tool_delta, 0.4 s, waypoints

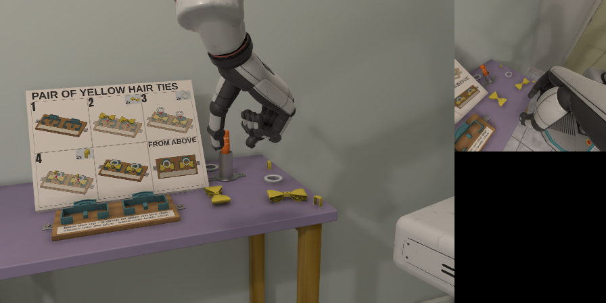R 12 205 752, -29 90 33, 88 11 47, 29, tips 22 31 176, 22 100 178, 8 61 105, -14 57 94, -30 55 85. Base. Camera 393, -1 29 96, 100 3 0

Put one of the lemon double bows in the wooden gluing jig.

R550523582488502510494t500500500i498500500m500501501r500501500l500500501 B500499500
